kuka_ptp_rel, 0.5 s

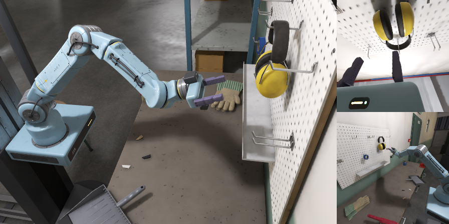R joints -13 43 -40 82 9 -62 51, 810 -100 550, 94 -1 35, 1 100 0, 72. Torso joints 593. Base. Camera 832 -756 1024, -20 72 -67, 98 20 -8

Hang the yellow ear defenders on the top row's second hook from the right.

END
